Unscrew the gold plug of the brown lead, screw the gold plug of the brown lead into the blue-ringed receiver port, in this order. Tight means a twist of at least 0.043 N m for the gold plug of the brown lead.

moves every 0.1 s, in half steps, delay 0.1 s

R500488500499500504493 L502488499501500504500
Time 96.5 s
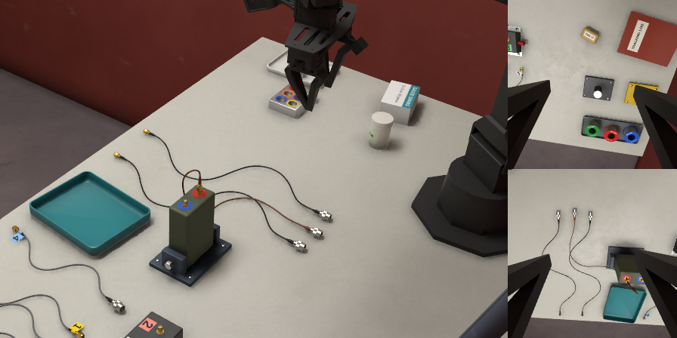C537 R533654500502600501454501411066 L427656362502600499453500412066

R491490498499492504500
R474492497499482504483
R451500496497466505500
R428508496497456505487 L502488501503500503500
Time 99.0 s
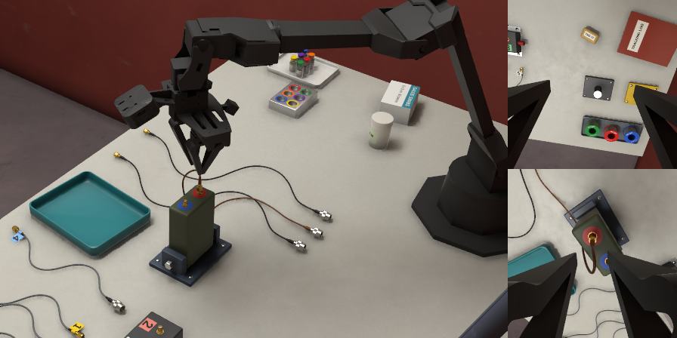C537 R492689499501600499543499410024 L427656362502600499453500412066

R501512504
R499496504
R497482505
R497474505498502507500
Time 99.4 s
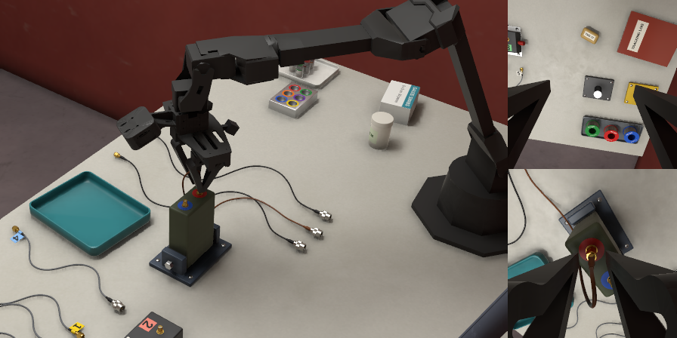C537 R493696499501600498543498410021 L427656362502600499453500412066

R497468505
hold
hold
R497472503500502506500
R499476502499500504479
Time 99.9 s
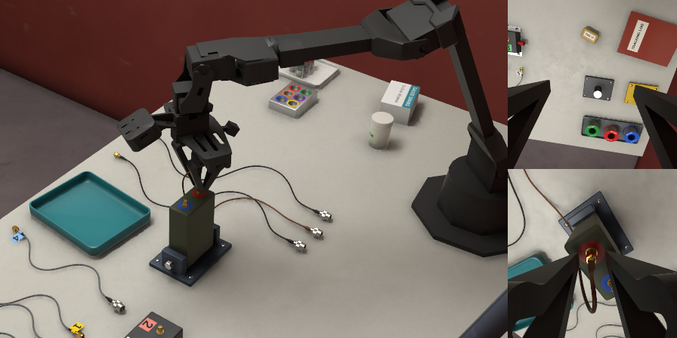C537 R493696499501600498543498410021 L427656362502600499453500412066

hold
R496476501499500504500
R496476501
R496478501499494504500
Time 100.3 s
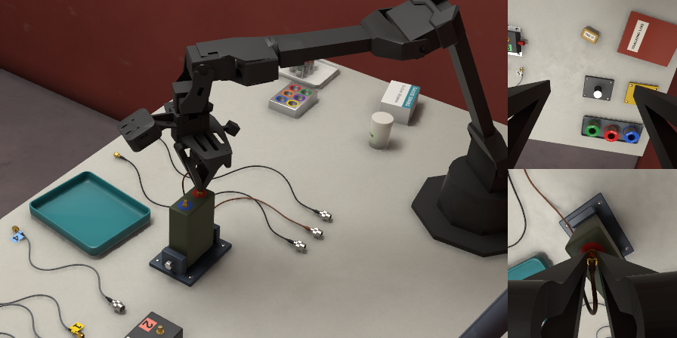C537 R493696499502600499543498410008 L427656362502600499453500412066

R496476501499462504500
R498476501497424505500
R498478501497394505500
R498478501497384505500
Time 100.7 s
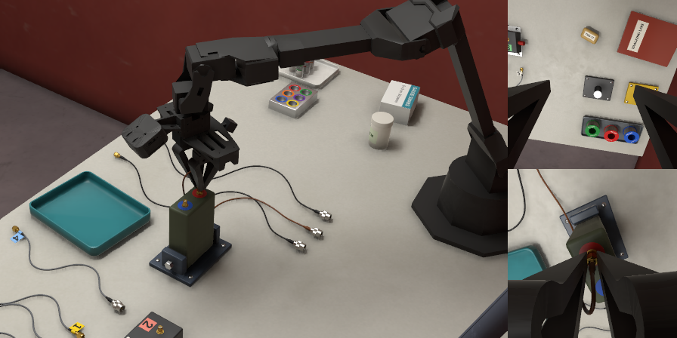C537 R494696499502600499564498423007 L427656362502600499453500412066

R498478501497382505500
R498478501497388505500
R498478501497420505500
R498478501497456505500
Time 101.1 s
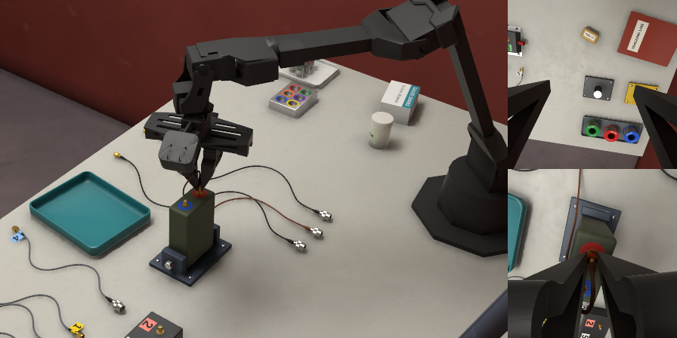C537 R494696499503600499596497473007 L427656362502600499453500412066

hold
hold
R496478501499498504512
hold
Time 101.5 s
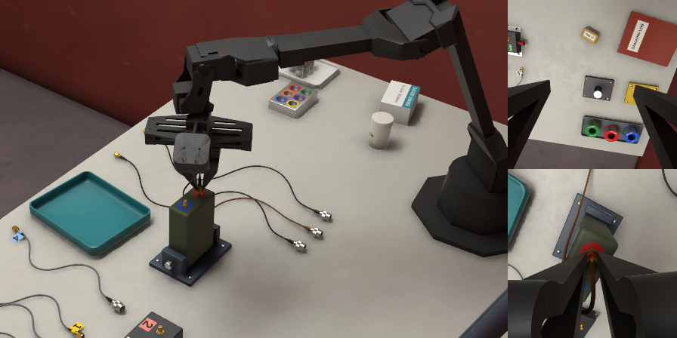C537 R494696499503600499600497492008 L427656362502600499453500412066

R496478501
R494478500498500507500
R494478500498508507500
R494482500500550506500
R494486502501598504500
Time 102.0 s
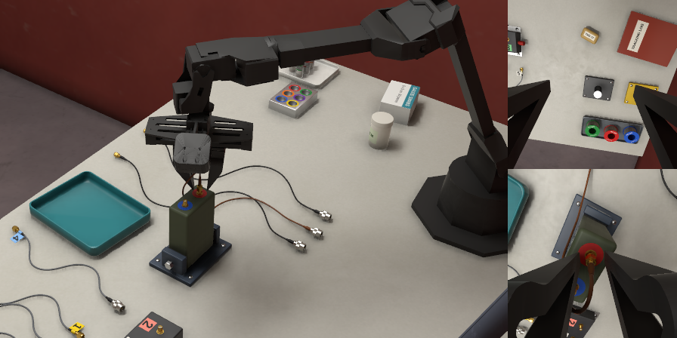C537 R494696499503600499600497491019 L427656362502600499453500412066

R494486502503634503500
R493486504503648503500
R493486504503652503500
R491486505503654503500
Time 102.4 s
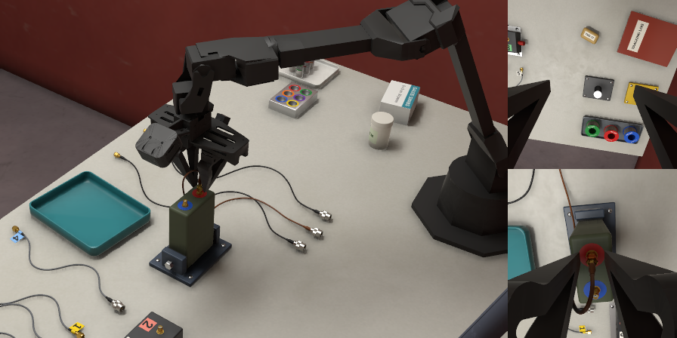C537 R494696499503600499574498432019 L427656362502600499453500412066

R493486504503654503500
R493486504503654503500
R493484504504654505500
R493482504504654505500
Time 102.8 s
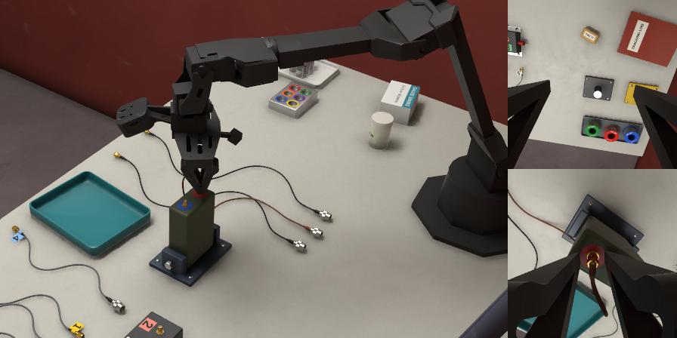C537 R494697500503600500493500400019 L427656362502600499453500412066

R495482504504654505500
R497482503503654503500
R497478503502652506500
R497474503502644506500
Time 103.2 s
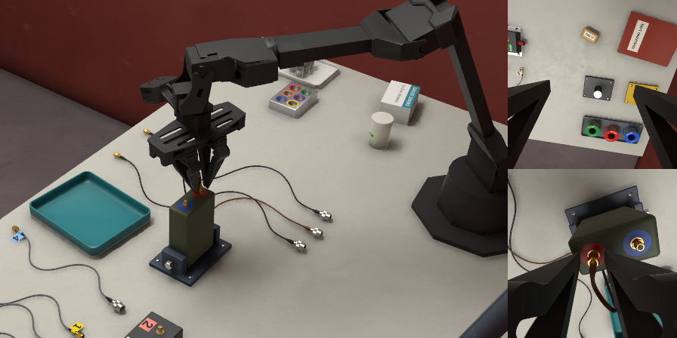C537 R494697500503600501418503443019 L427656362502600499453500412066

R497474503500604506500
R497474503500558506500
hold
hold
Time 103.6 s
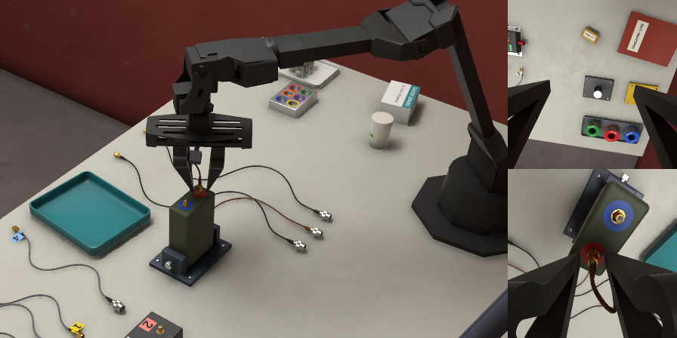C537 R494697500504600501400504505019 L427656362502600499453500412066

hold
R495474504500502506481
R495474504500494506500
R493474504498452507500
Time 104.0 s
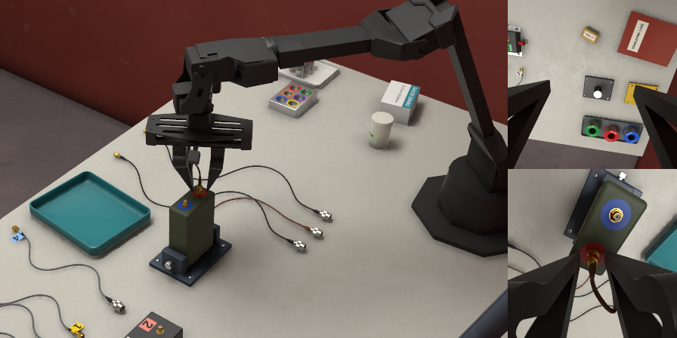C537 R494697500504600501400504507019 L427656362502600499453500412066

R492474502496402507500
R492476500495366506500
R494476500495354506500
R494476500495350506500
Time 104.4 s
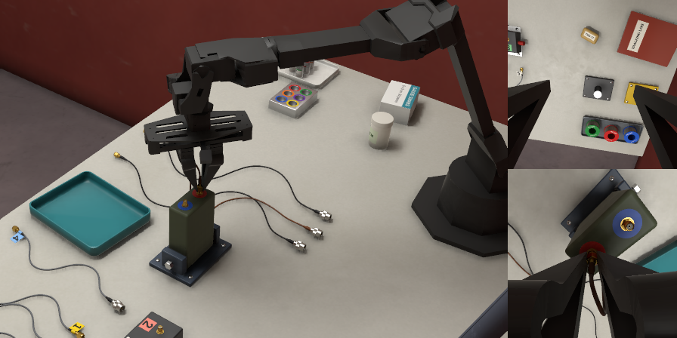C537 R494697500503600501407503464007 L427656362502600499453500412066

R496476499495348506500
R496476499495348506500
R496476499495348506500
R498476499495348506500
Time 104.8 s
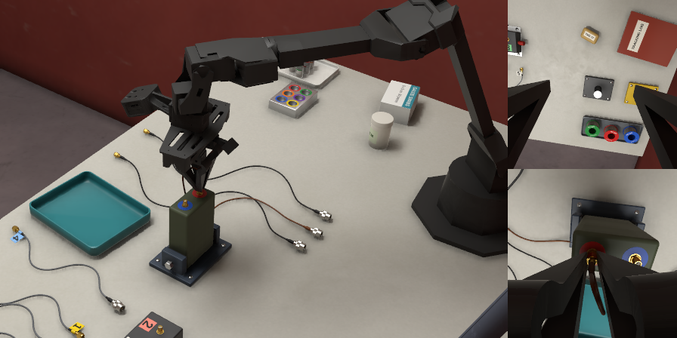C537 R493697500502600500469501405007 L427656362502600499453500412066

R498476501497348505500
R500476500497348505500
R500476500497346505500
R501478502495346506500
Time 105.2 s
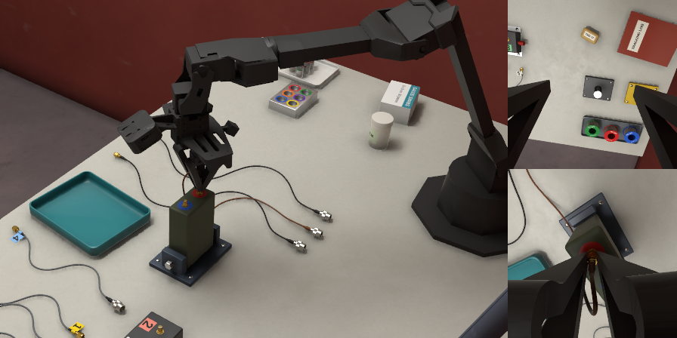C537 R493697499502600499555498416007 L427656362502600499453500412066

R501478502495356506500
R499478502497398505500
R499478502497446505500
hold
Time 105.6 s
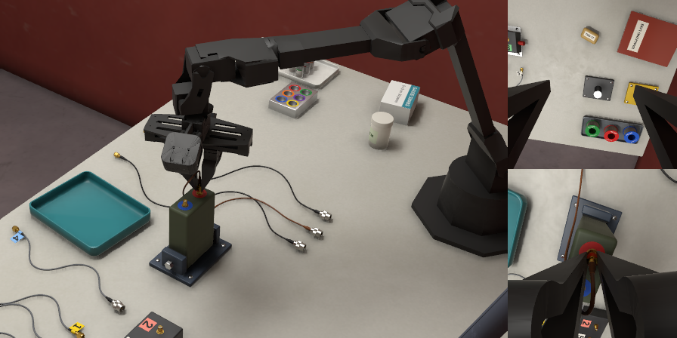C537 R494697499503600499599497483007 L427656362502600499453500412066

hold
hold
hold
R497478503500498506512
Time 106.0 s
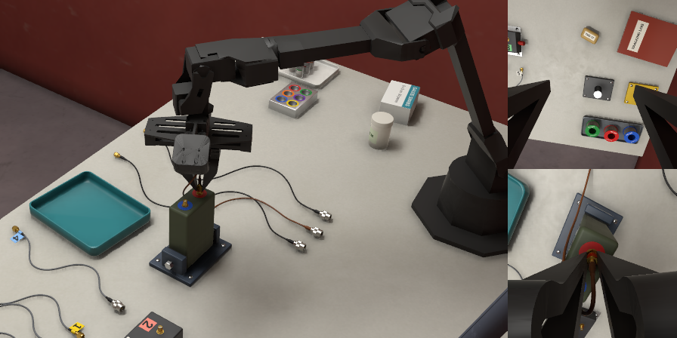C537 R494697499503600499600497491007 L427656362502600499453500412066

hold
hold
R497478503497500505500
R499478502497508505500
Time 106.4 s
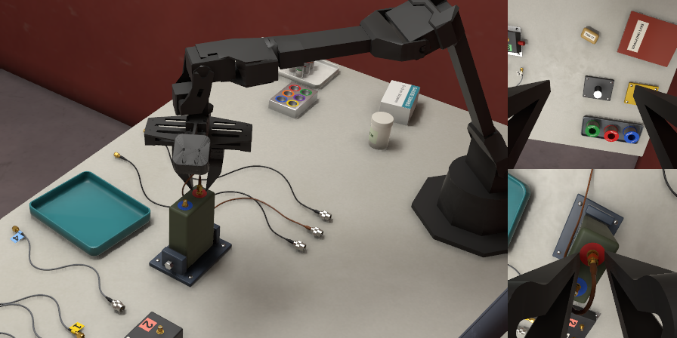C537 R494697499503600499600497492019 L427656362502600499453500412066

R497478503499550504500
R497478503499598504500
R495478504502636506500
R495478504502650506500
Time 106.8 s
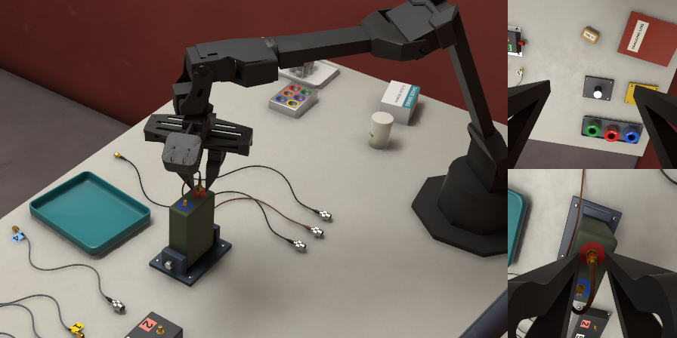C537 R494697499503600499597497478019 L427656362502600499453500412066

R495478506502652506500
R495478506502652506500
R495476506502652506500
R497476505502654506500
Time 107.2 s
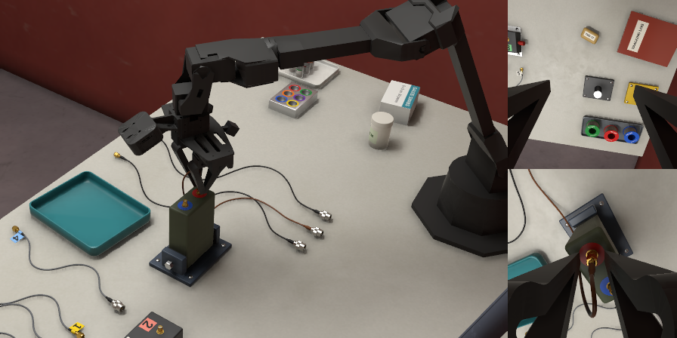C537 R493697499502600500547499412019 L427656362502600499453500412066

R497476503502654506500
R499476502502654506500
R499476504501654504500
R501476504501654504500
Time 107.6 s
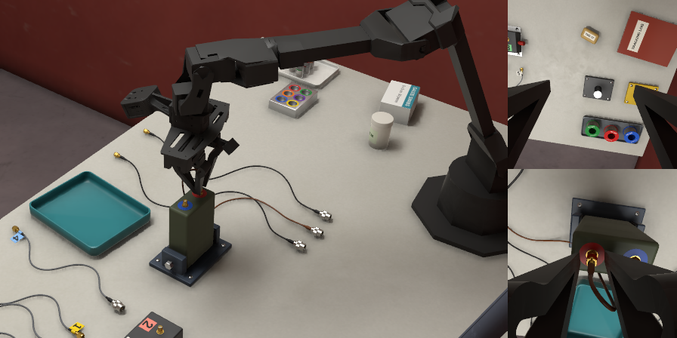C537 R493697500502600501451502413019 L427656362502600499453500412066

R501476504502654506500
R499476504502646506481
R499476502502604506500
R499476502500556506500
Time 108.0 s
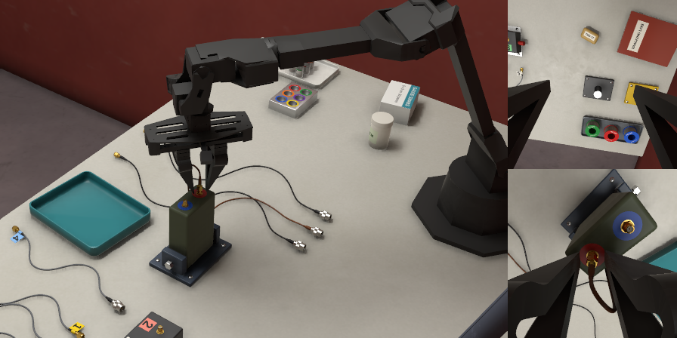C537 R494697500503600501401503484019 L427656362502600499453500412066

hold
R497476503499498504500
R497476503497454505500
R496474501497404505500
